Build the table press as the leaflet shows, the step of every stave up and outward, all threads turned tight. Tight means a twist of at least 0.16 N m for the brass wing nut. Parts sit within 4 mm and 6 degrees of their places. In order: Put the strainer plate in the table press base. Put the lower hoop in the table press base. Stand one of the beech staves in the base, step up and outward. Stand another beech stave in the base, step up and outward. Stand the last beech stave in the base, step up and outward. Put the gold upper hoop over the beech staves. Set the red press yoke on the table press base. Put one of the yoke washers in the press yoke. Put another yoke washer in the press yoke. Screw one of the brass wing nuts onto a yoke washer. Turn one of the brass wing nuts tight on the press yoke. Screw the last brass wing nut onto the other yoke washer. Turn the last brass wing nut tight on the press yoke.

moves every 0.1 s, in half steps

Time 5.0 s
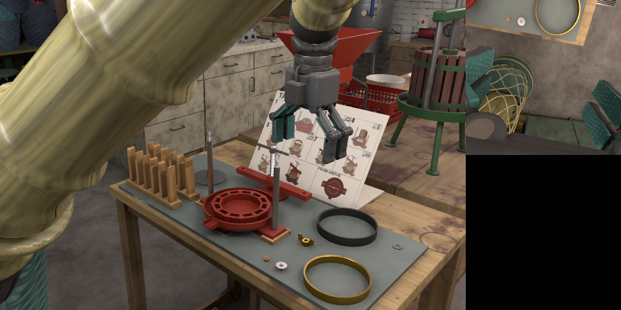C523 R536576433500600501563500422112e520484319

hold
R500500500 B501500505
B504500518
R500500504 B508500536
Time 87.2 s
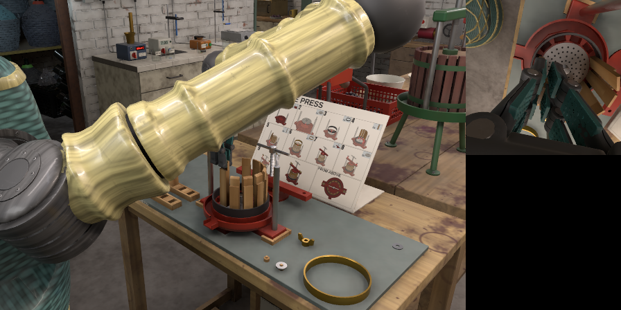C523 R494613506500600500570500572006e555516410

R498504500
hold
hold
R496504496
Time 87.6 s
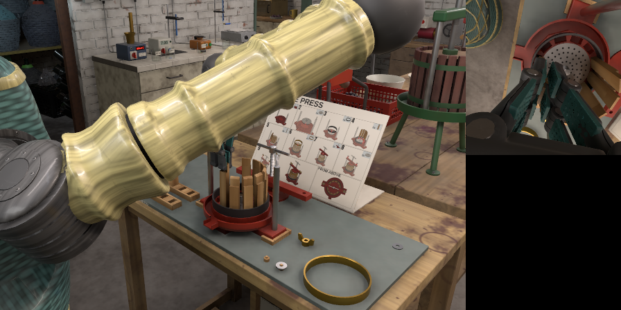C523 R494614506500600500570500572006e555516410

R493510491
R493514491
R496516496
R500520500
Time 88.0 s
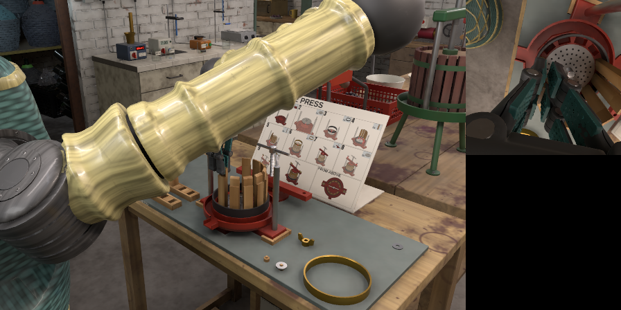C523 R493617505500600501570500572006e555517411

R500524500
R498522500
R498518500e503512506
R500510500e504510502
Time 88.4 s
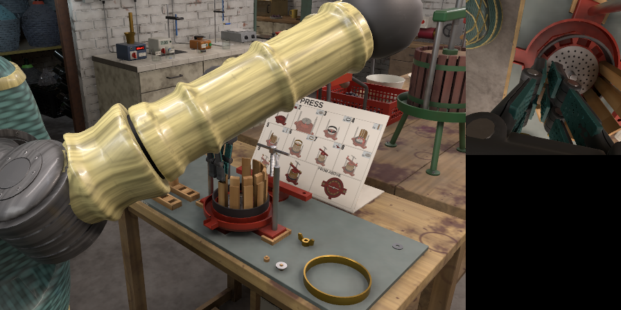C523 R493622505500600500570500572006e555519412

Re502504498
hold
hold
R500502500500500498517
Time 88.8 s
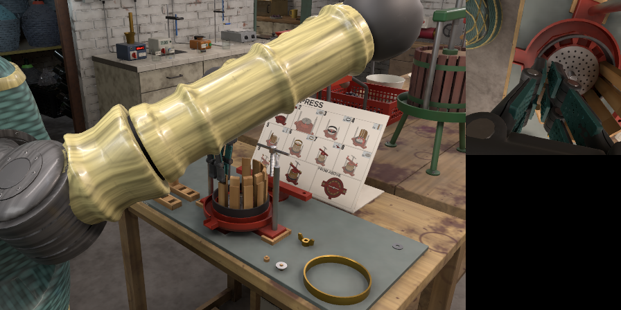C523 R493622505500600501570500572006e555519412

hold
R500502500500500500500
hold
R498496500
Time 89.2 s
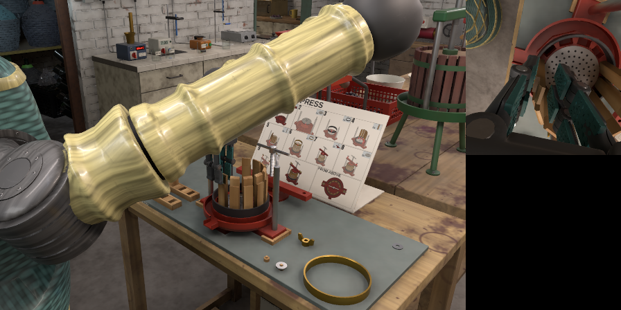C523 R493622505500600501570500572023e555519412

R498480500
R498466500500504500500
R496470504500516500500
R493482509500528500500e491488505
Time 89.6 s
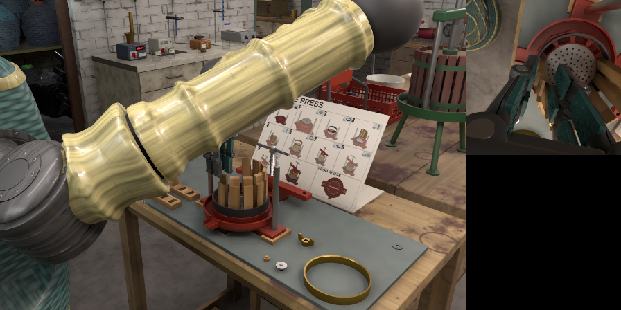C523 R493617505500600501573499568023e554516411

R486486519500534500500e488488517
R478486524500536500500e482482526
R469484529500536500500e475478536
R463484535500536500500e470478541
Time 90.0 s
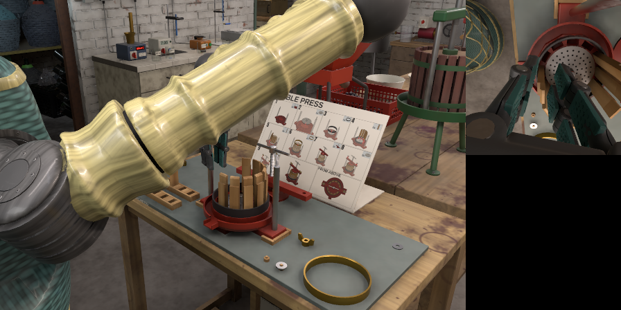C523 R488614510500600501589500546023e550512417

R458484542500536500500e463478549
R453484548500536500500e459478554
R449484552500534500500e457478558
R445484555500536500500e452478560
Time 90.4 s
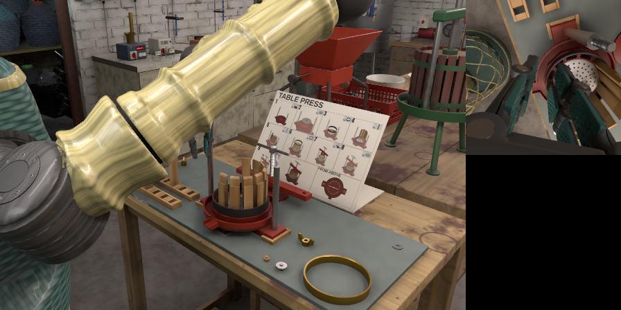C523 R480611519500600500597500523023e541507428

R444486559500536500500e448480562
R446486561500536500500e446484559
R450490564502536500500e446488559
R454492566502536500500e447490557
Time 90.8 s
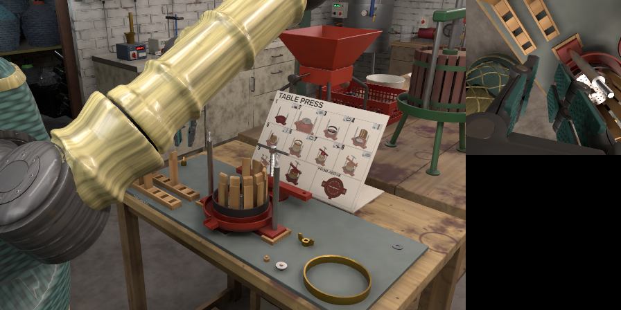C523 R466608534500600500600500492023e529504442

R460498565502536500500e449494554
R466502563502536500500
R474508560500536500500
R481516558500536500500
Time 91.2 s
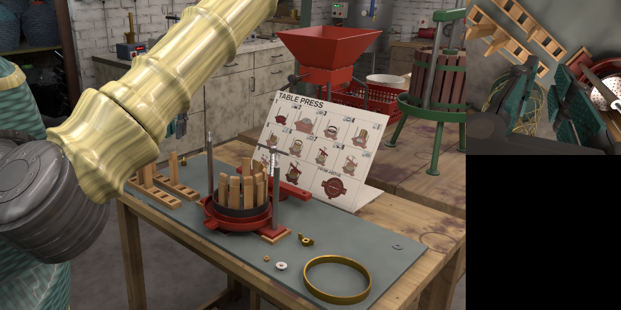C523 R459607546500600500595500468023e518503454

R487526553502534500500e468516541
R494534546502536500500e475520536
R501546536502536500500e477522534
R502556526502534500500
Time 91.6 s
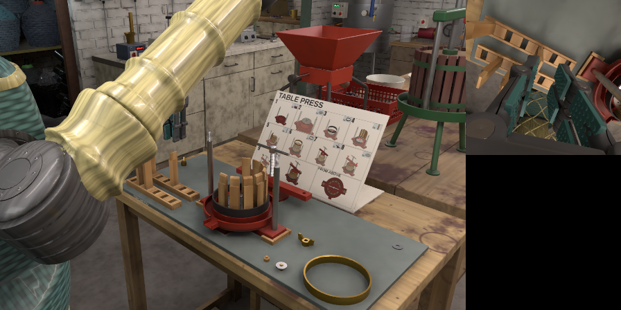C523 R457616558500600500581500441023e511507463

R501558514502526500500
R501556506500516500500
R502544500500508500500e499520514
R500530500e503516508
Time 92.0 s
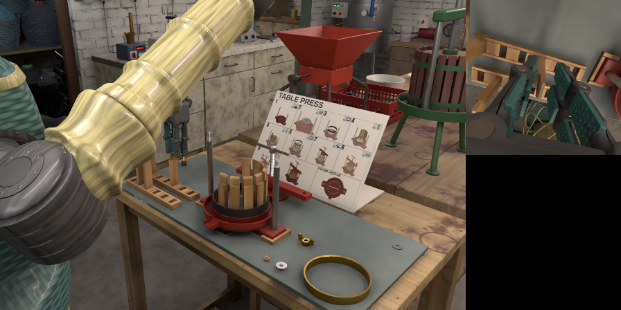C523 R457628560500600500571500430023e508512468

R500514500e502508502
hold
hold
R500498500500500500477
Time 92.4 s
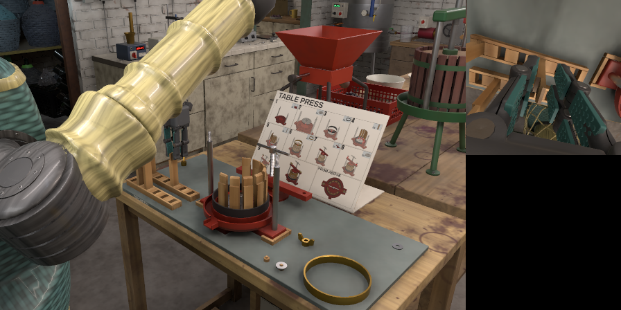C523 R457629560500600501571501430023e509513468

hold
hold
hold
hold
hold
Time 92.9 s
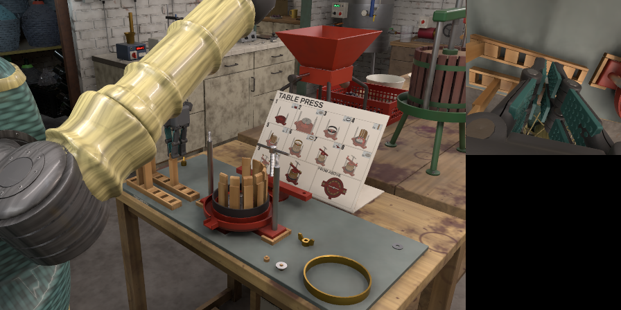C523 R457629560500600500571501430006e509513468

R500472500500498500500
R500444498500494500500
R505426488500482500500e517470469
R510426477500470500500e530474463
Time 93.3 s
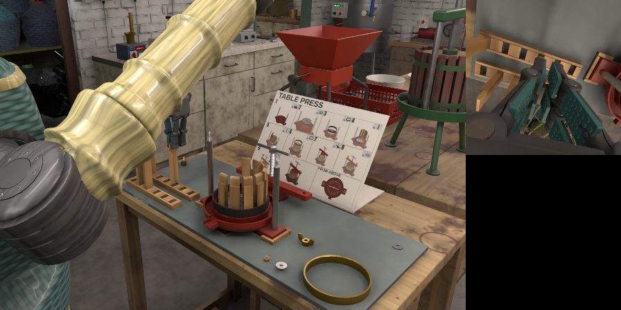C523 R457619559500600501576501435007e510508464

R520434460500466500500e539474451
R523444444500464500500e545474442
R529454426498464500500e552476432
R534458417498464500500e555476425
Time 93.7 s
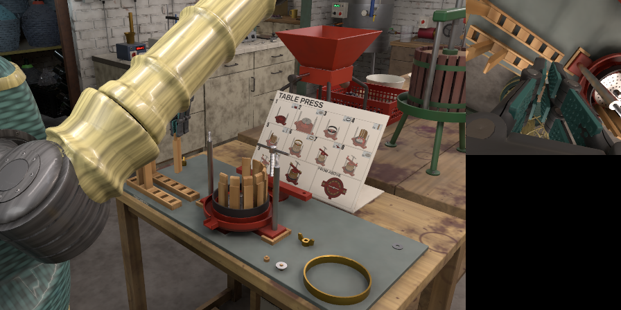C523 R463606547500600501591501458006e520502451

R540466411498466500500e560482417
R544470410498466500500e560488415
R550476412498466500500e562496411
R556478419498466500500e560504413
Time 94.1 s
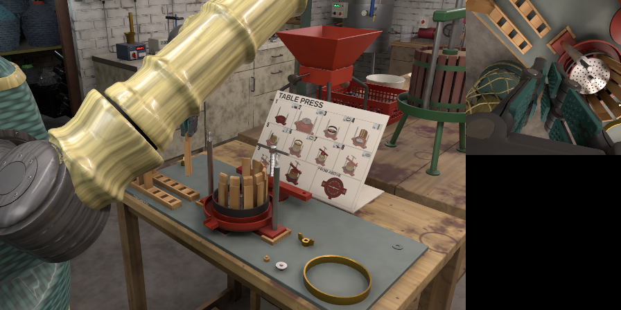C523 R473600528500600502598500482006e533499433

R563486429498464500500e558514419
R563492444498464500500e553520428
R560502459498464500500
R553512475498466500500
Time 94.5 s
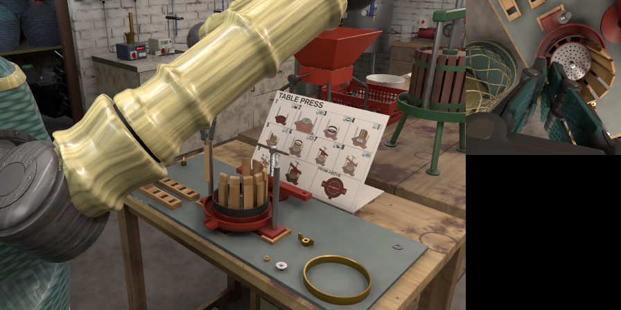C523 R486598515500600501600500510006e545503416

R535528487498470500500
R518540496500476500500e518530500
R506552501500486498500e513530513
R500558500
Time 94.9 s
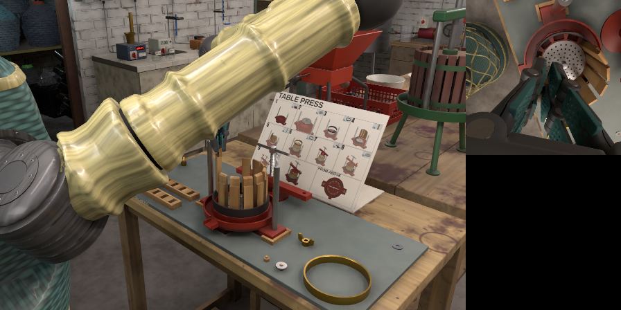C523 R492606514500600500596500527006e549509415

R498548500500500500500
R500532500
R500514500
hold
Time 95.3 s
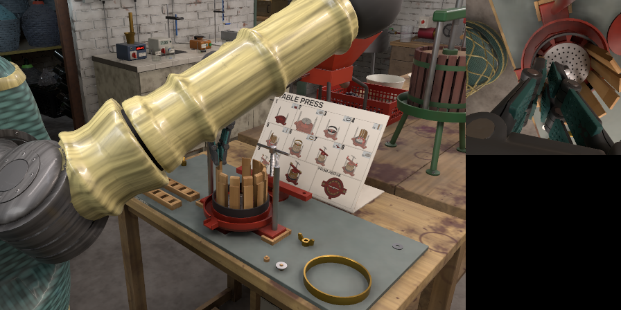C523 R492614514500600500596500527006e549512418

hold
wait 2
R494508497
R488514497500502500500
R490520497
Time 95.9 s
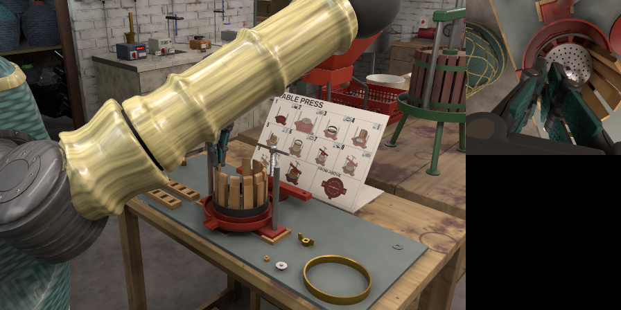C523 R491615513500600500596500527006e549512419

R496522498e503512506
R500526500e505516507
R500524500e503514508
R500514500
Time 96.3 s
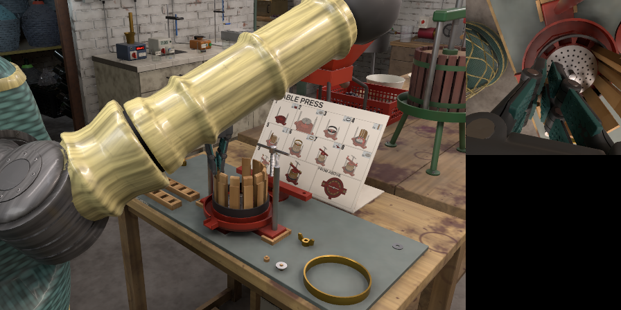C523 R490621513500600500596500526006e550514420

R498504500
hold
hold
R500504500500500500517
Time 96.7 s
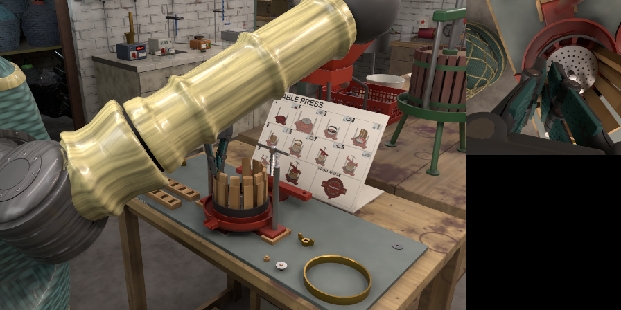C523 R490621513500600500596500526006e550514421

hold
hold
hold
R498496500
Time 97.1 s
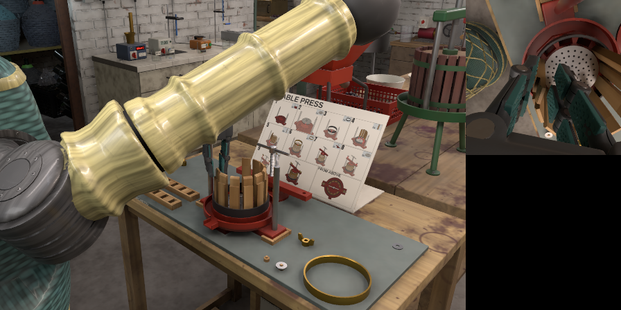C523 R490621513500600500596500526023e550515421

R498480500
R498464502500504500500
R489466509500516500500
R478476518500530500500e482482516
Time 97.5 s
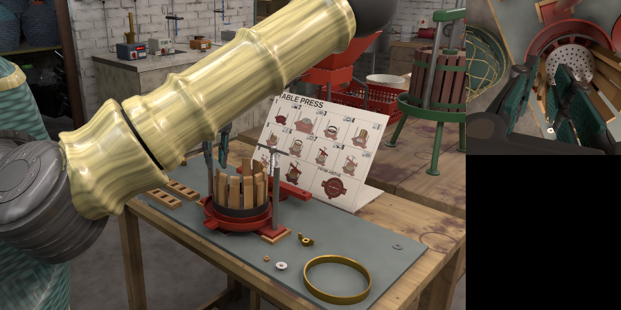C523 R490616514500600501597500524023e548511420

R459482532500536500500e470482539
R443484547500538500500e457478558
R426484560500538500500e441476575
R414486566500536500500e432478582
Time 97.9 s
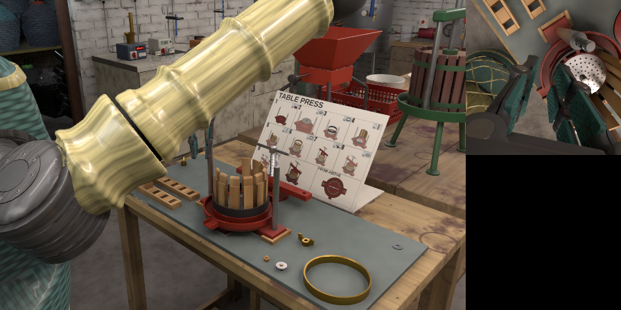C523 R480613522500600500600500497023e539506432

R411490568500534500500e428482582
R413494568500534500500e426486580
R413496570502534500500e425490577
R413500570502532500500e423494575
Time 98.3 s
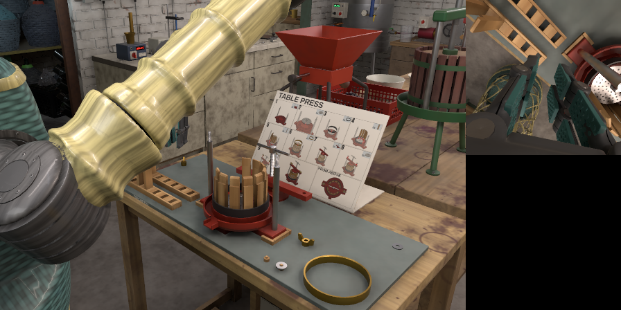C523 R458611538500600500595500467023e522503450

R416510567502534500500e421500573
R422520561502538500500e424506567
R437536549502538500500
R455550536502536500500
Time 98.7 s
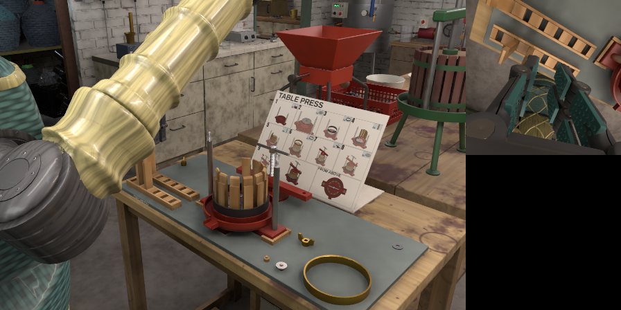C523 R441615552500600500582500443023e505504465

R474560522502530502500
R489560509502520502500e486526527
R498550500500510500500e496524518
R502534498
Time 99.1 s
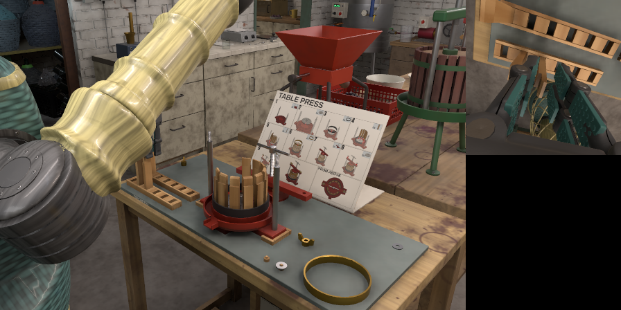C523 R437627555500600500572500430023e500509471

R502516498
R500504500
hold
R500500500502500500477
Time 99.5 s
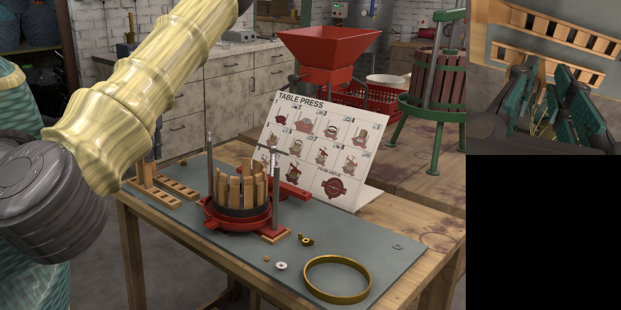C523 R438629555500600500572500430023e500510472

hold
R500500498500500500500
hold
R500500500
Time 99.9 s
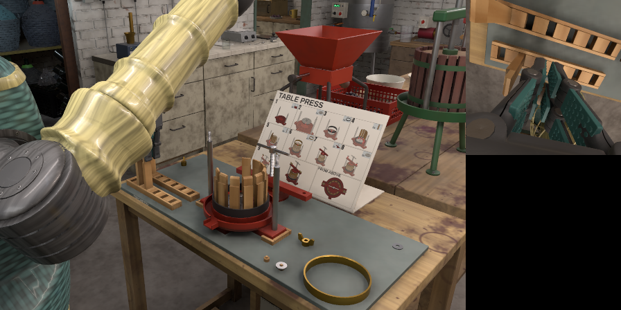C523 R438630554500600501572501430006e500510472

hold
hold
R500478500
R500460498500498500500
R509454493500492500500e518484478
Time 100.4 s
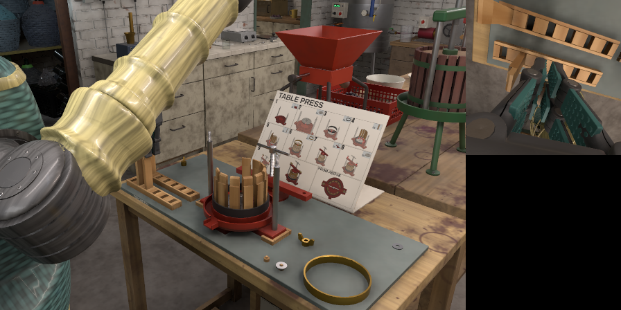C523 R438625554500600501572501430006e500507470

R522460484500484500500
R547460468500480500500
R564456454500480500500e564476440
R571456444498482500500e571480430
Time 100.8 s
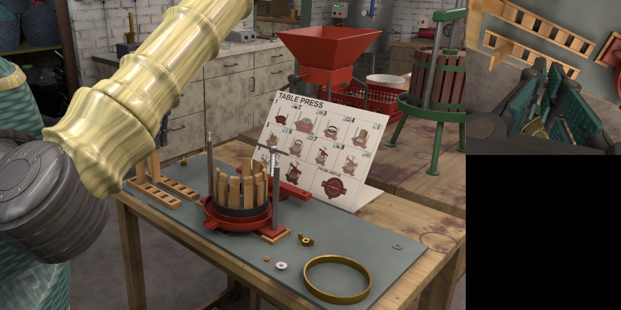C523 R445618549500600501580501439006e510503461

R576458443498484500500e567482428
R580462443498484500500e567484422
R579462445498484500500e563486421
R581462445498486500500e562490419
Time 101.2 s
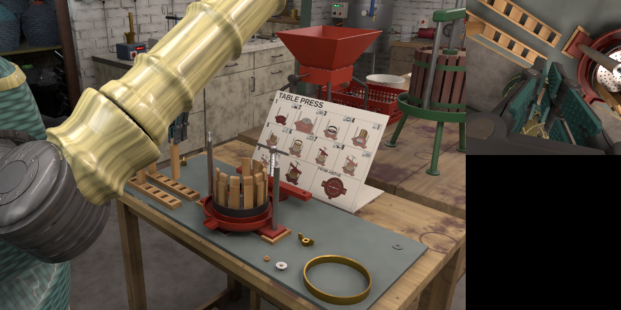C523 R464607536500600501587501451006e525499444

R583464449498486500500e558494419
R585468452498484500500e556500419
R584472455500482500500e553506425
R578482465500482498500e546512436
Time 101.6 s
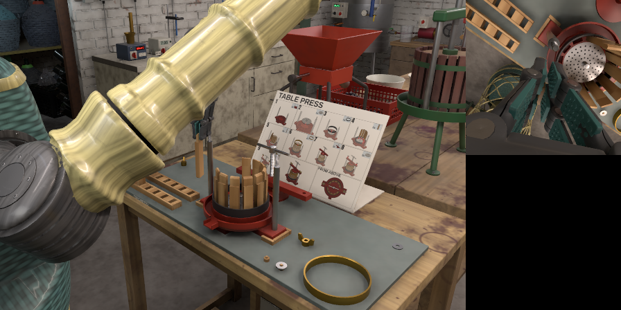C523 R483600525499600501593501462006e537499426

R566496476498482498500e538518453
R545518486498482498500
R522536496500486500500
R508554499500492500500
